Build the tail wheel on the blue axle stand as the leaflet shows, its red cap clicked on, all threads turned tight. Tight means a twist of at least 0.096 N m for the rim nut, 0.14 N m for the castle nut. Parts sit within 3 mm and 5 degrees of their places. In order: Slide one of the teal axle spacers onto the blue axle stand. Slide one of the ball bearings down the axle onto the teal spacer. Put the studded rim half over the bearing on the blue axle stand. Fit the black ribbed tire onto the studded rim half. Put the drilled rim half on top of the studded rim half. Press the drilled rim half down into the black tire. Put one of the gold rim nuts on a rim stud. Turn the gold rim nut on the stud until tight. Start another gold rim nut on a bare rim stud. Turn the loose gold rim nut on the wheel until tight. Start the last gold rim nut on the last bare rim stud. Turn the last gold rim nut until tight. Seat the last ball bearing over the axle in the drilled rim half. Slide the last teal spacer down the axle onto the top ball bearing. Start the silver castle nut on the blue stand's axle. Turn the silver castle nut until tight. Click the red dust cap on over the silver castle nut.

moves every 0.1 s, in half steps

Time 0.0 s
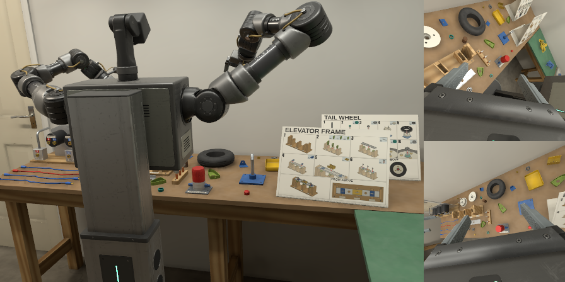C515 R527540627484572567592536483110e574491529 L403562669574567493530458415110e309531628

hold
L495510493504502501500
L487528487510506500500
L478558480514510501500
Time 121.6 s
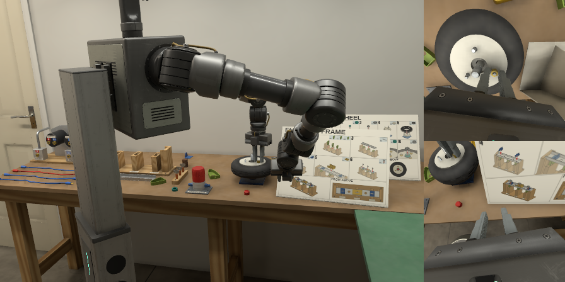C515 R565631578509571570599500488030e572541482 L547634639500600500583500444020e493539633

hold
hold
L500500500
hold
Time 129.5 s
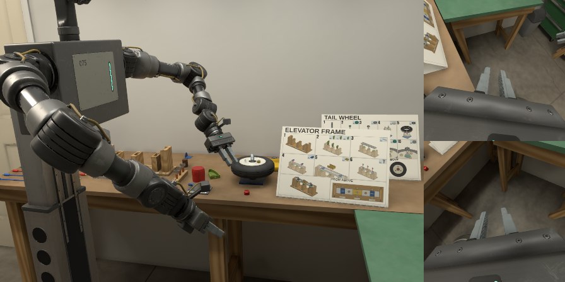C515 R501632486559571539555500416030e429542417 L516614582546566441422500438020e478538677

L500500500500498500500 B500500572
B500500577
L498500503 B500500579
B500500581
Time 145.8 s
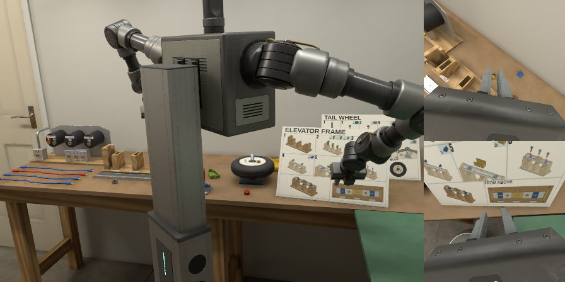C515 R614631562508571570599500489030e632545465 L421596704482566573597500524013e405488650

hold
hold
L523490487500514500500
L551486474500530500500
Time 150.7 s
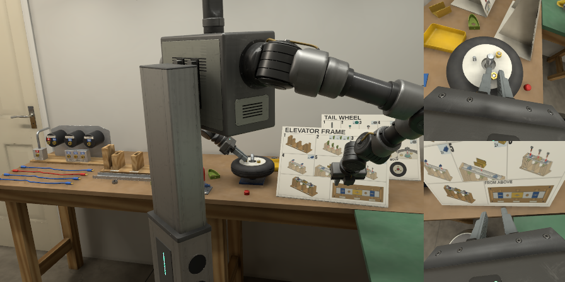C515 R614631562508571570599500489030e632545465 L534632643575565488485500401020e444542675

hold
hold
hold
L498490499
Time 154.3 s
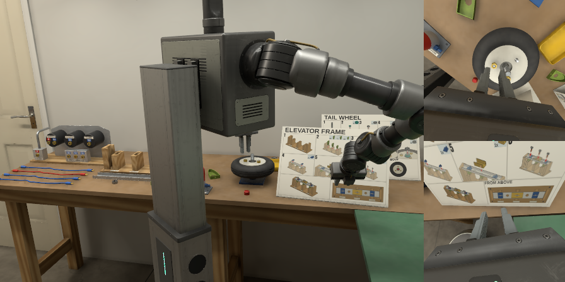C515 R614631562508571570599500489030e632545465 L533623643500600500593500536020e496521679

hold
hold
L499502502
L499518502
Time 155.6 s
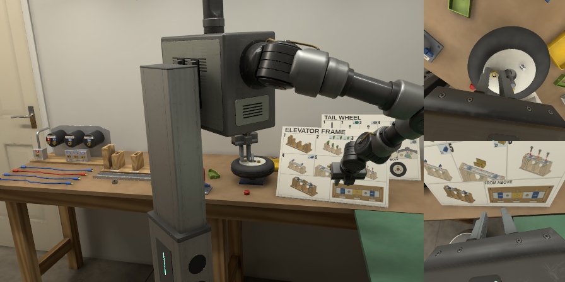C515 R614631562508571570599500489030e632545465 L533633643500600500593500536020e498528678

hold
hold
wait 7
L501498498
hold
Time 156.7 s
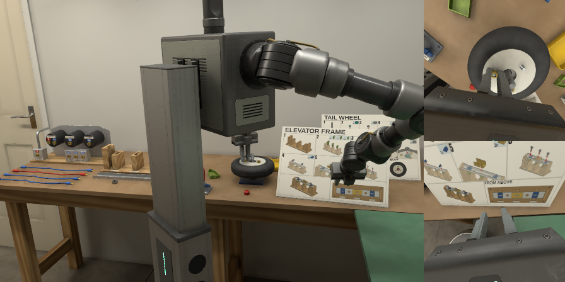C515 R614631562508571570599500489030e632545465 L533634643500600500593500536013e498528678

hold
L501498498500546500500
L501498498500594500500
L501498498500618500500e497502500
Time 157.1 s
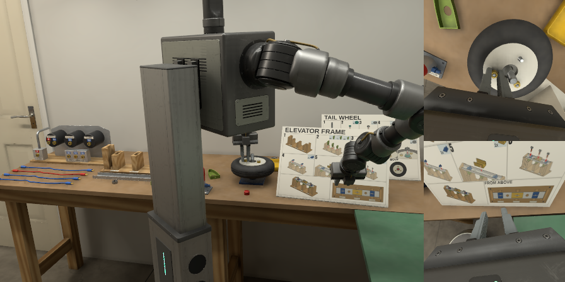C515 R614631562508571570599500489030e632545465 L533634643500600500600500495013e498527678

L500498500500620500500
L500498500500620500500
L500498500500620500500
L498498499500622500500e497502500
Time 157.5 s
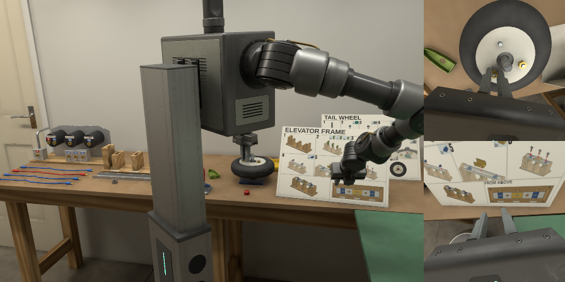C515 R614631562508571570599500489030e632545465 L533634643500600500562500422013e498527678

L497498500500620500500
L497498500500620500500
L497498500502620501500
L500498500502620501500e503500500
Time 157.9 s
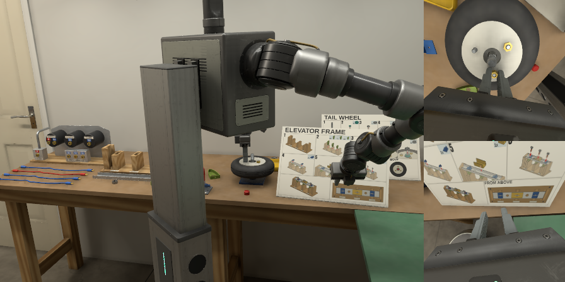C515 R614631562508571570599500489030e632545465 L533634643500600500482500402013e498527678

L500498500500620500500
L500498500500620500500
L499498502500620500500
L500498500500620500500e501500498
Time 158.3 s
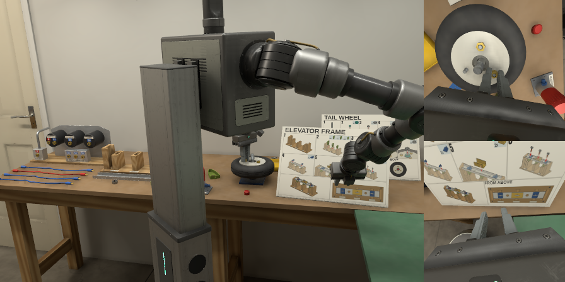C515 R614631562508571570599500489030e632545465 L533634643500600500414500449013e499527678

L500498500500620500500e494506501
L501498498500618500500
L501498498500612500500
L503498500500574500500
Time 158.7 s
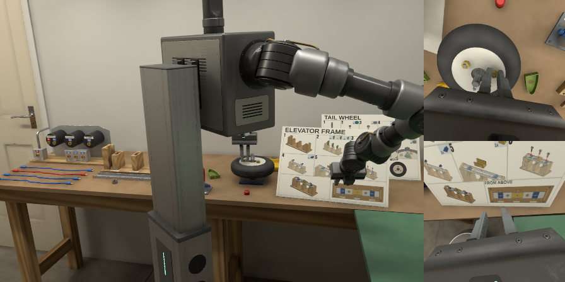C515 R614631562508571570599500489030e632545465 L532634643499600500403499525013e499527678

L503498500501530498500
hold
hold
hold
L503500500498498499510
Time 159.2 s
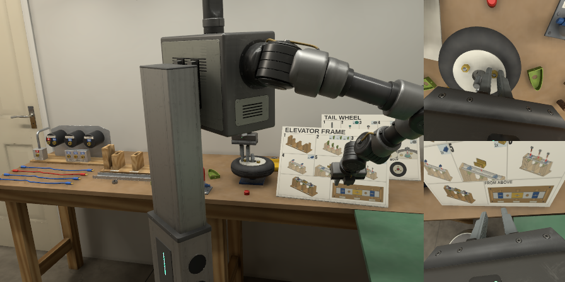C515 R614631562508571570599500489030e632545465 L533634643499600500405499531013e499527678

L503500500500498500507
hold
L500500500
L497500500501474498500
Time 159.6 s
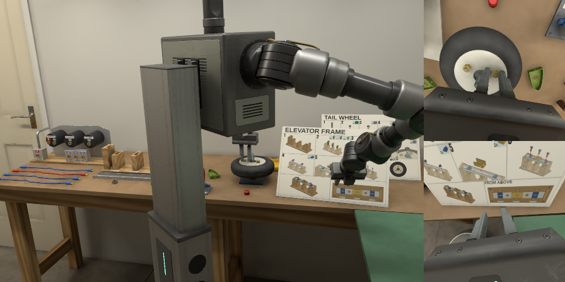C515 R615631562508571570599500489030e632545465 L533634643499600500405499531020e499527678

L497500500500428497500
L498500503500392500500
L499502504500378500500e492510501
L502502501500374500500
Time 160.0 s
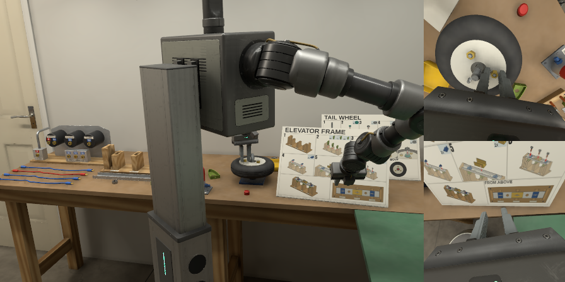C515 R614631562508571570599500489030e632545465 L533634643500600500405500468020e497529678

L500500500500374500500
L500498500500376500500
L500498503501378498500e490506503
L502500501500378500500
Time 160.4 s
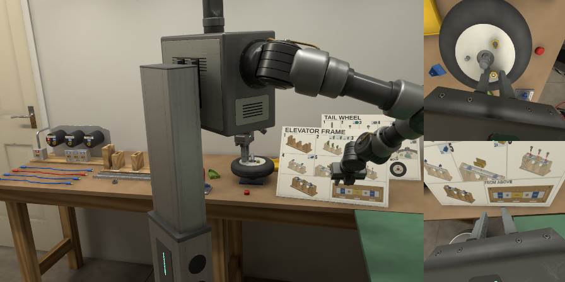C515 R614631562508571570599500489030e632545465 L533633643500600500464500407020e495531678

L500502500500376500500
L500500500500376500500
L498500499500378500500e492508501
L500498500501378498500
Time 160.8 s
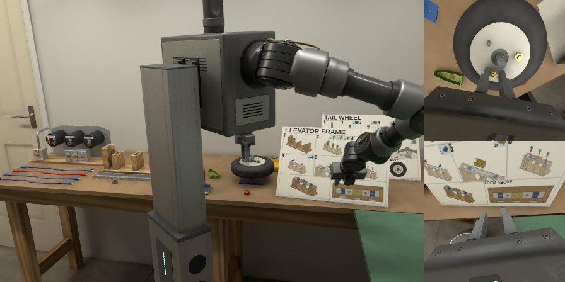C515 R614631562508571570599500489030e632545465 L533633643500600500548500413020e494533678

L500500500500376500500
L500500500500378500500e496508499
L500500500500376500500
L500500500500376500500
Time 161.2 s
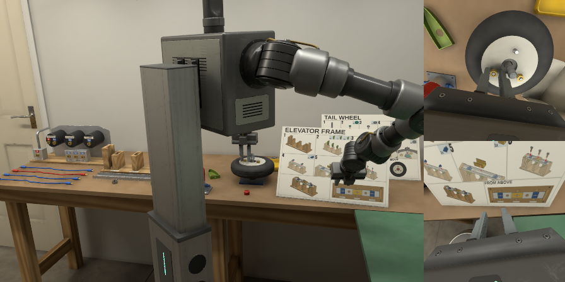C515 R614631562508571570599500489030e632545465 L533633643500600500598500481020e492535678

L500500503500376500500
L500502500500376500500e498508499
L498502499500376500500
L500500500500376500500
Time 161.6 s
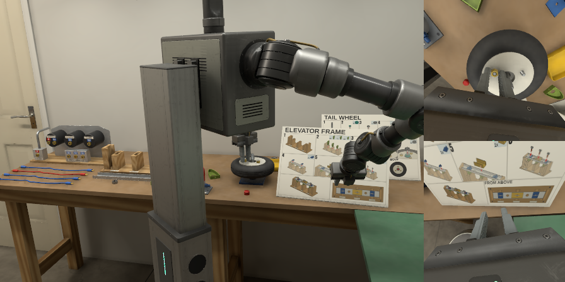C515 R614631562508571570599500489030e632545465 L533634643500600500578500563020e491537678

L502498501500376500500
L500500500500378500500e498506499
L500500500500378500500
L500498500500404500480
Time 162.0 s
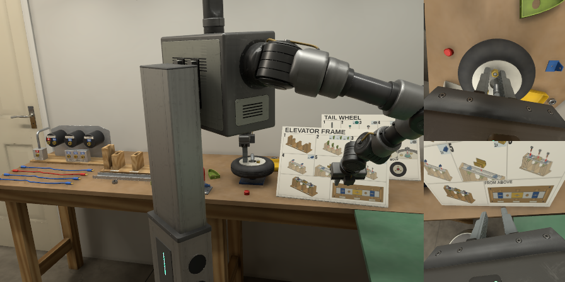C515 R614631562508571570599500489030e632545465 L533634643500600500502500600020e490539678

L500500500500448500500
hold
hold
hold
hold
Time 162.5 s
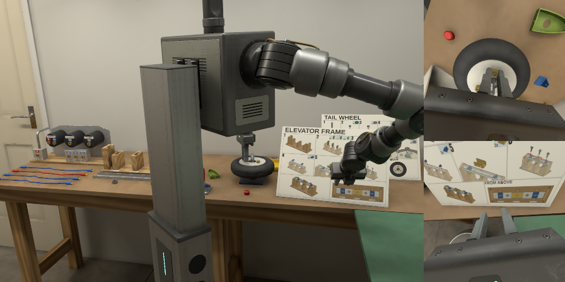C515 R614631562508571570599500489030e632545465 L533633643500600500479500598013e490540678

L500500497500526500500
L500500497500572500500
L501500498500608500500e506488502
L500500500499622502500
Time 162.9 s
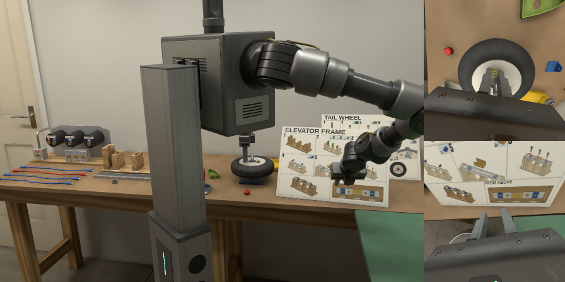C515 R614631562508571570599500489030e632545465 L533634643500600500521500598013e490539678

L500500500500624500500
L500500500500624500500
L502500501500624500500e506488502
L502500501500622500500
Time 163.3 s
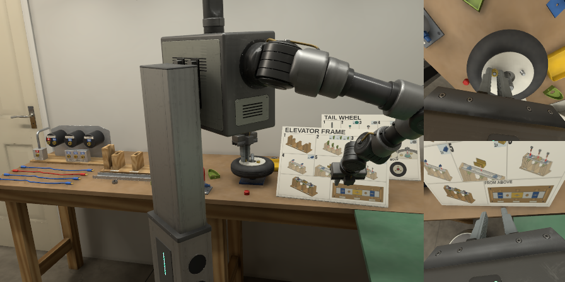C515 R614631562508571570599500489030e632545465 L533634643500600500589500546013e491537678

L502500501500622500500
L502500501500622500500e506488502
L502500501500624500500
L502502501500624500500
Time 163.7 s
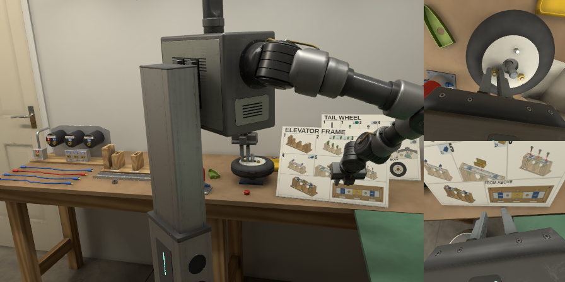C515 R614631562508571570599500489030e632545465 L532634643499600500592501462013e493535678

L502502501501624498500e507488501
L504502501500624497500
L504500501500622500500
L504500501500622500500
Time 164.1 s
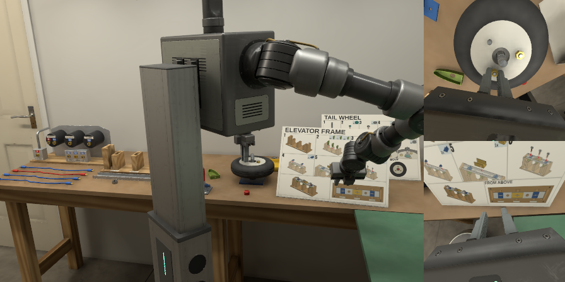C515 R614631562508571570599500489030e632545465 L532634643500600500530500404013e494533678

L504502501500624500500
L503502500498624499500e508488499
L503502500498622499500
L503502500498622499500
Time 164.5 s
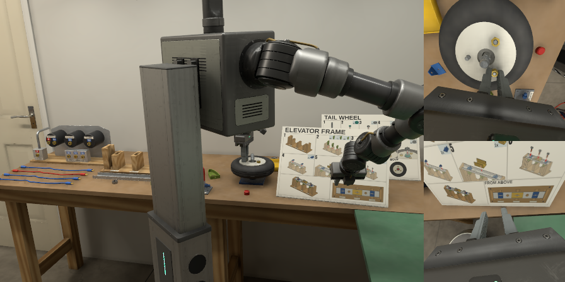C515 R614631562508571570599500489030e632545465 L532634643500600500446500416013e496530678

L504502498500624500500
L504502498500624500500e513486500
L504502498500622500500
L503502500500622500500
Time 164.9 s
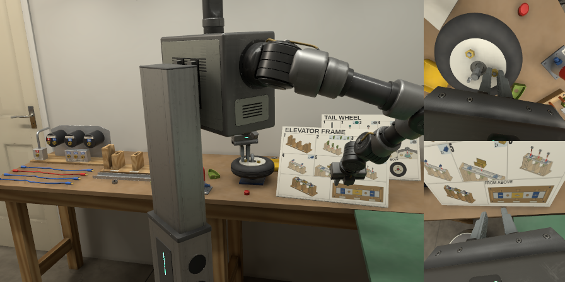C515 R614631562508571570599500489030e632545465 L533634643500600500401500488013e498528678

L501502498500598500500
L501500498500550500500
hold
L501500498500502500500
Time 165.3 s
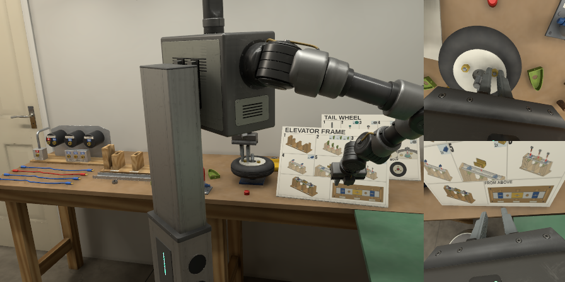C515 R614631562508571570599500489030e632545465 L533634643500600500405500531013e499527678

hold
hold
L500500500498500499510
L500500500498500499507
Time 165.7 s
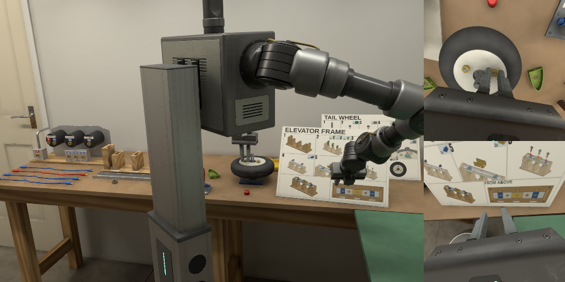C515 R614631562508571570599500489030e632545465 L533634643500600500405500532022e498527678

hold
hold
L500500500500492500500
L500500500500450500500
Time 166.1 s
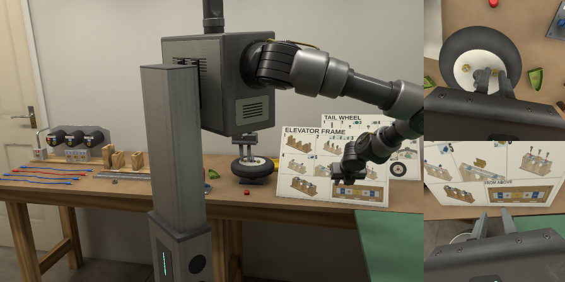C515 R614631562508571570599500489030e632545465 L533634643500600500404500527020e498527678

L500500500500406500500e500506497
L500500503502382501500
L502500501500378500500
L500502500500378500500
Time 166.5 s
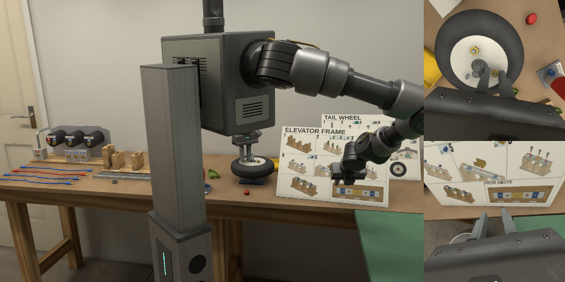C515 R614631562508571570599500489030e632545465 L533634643500600500414500448019e497529678

L500500500500376500500
L500500503501376498500e494506501
L500500503500374500500
L502500501500376500500
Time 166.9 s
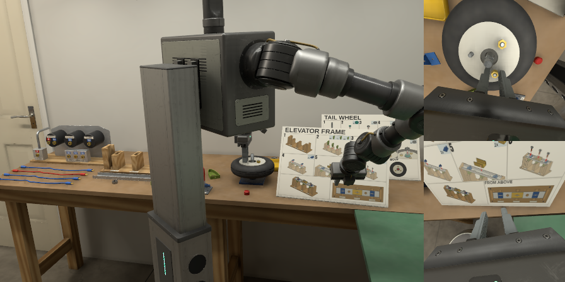C515 R614631562508571570599500489030e632545465 L533634643500600500485500401020e495531678

L500498500500376500500
L498500499500376500500
L498500499500376500500e496508499
L500500500500378500500
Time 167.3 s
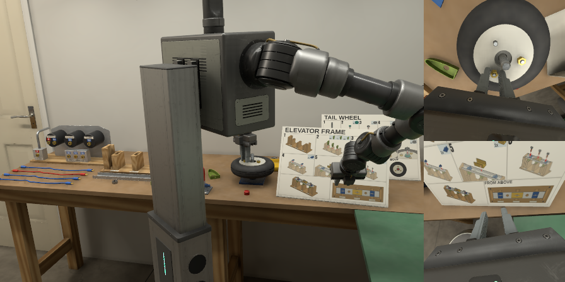C515 R614631562508571570599500489030e632545465 L533634643500600500566500425020e493534678

L500500500500378500500
L500500500500378500500
L500498500500376500500e497510498
L498500499500376500500
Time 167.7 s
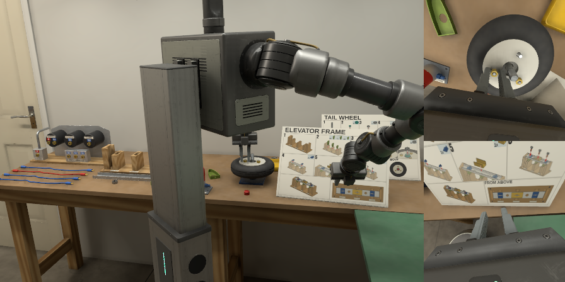C515 R614631562508571570599500489030e632545465 L533633643500600500600500503020e492536678

L500500503500378500500
L500500500500378500500e498506499
L500500500500378500500
L501498498500376500500
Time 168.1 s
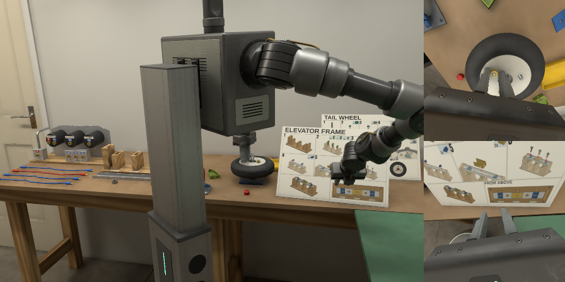C515 R614631562508571570599500489030e632545465 L533634643500600500563500578020e491538678

L502500501500376500500
L500500500500376500500e497504500
L499500502500384500480
L500498500500426500500
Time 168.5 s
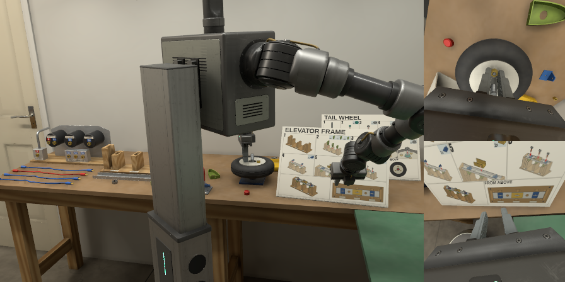C515 R614631562508571570599500489030e632545465 L533634643500600500485500599014e490539678

L500500500500470500500
hold
L500500500500508500500
L500500500500548500500
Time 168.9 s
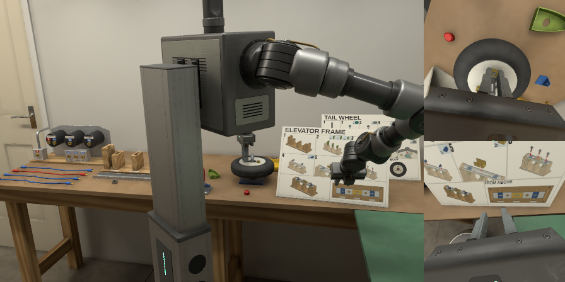C515 R614631562508571570599500489030e632545465 L533634643500600500485500599013e490540678

L500500500500592500500
L500500500500618500500
L500500500500624500500e507490501
L500500500500622500500
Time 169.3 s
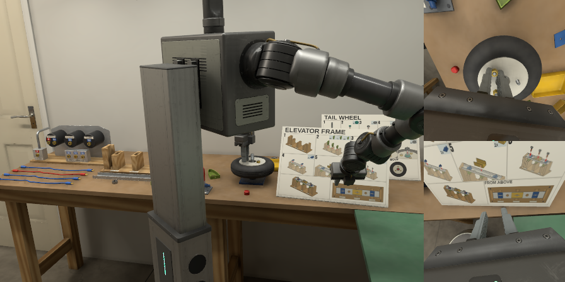C515 R614631562508571570599500489030e632545465 L533634643500600500562500579013e491538678

L502500501500622500500
L502500501500622500500e510486500
L502500501500622500500
L502500501500624500500
